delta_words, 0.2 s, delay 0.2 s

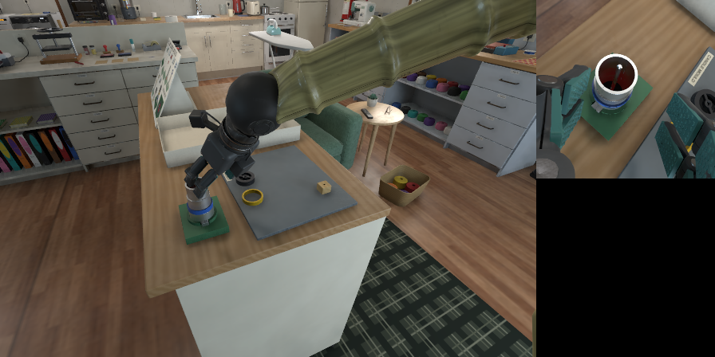R -119 325 443, -45 81 37, 65 1 76, 74. Camera 476, 0 60 80, 100 0 0

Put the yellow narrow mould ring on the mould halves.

R right 54 down 10 away 57 tipaway 1 cw 14 tipleft 1
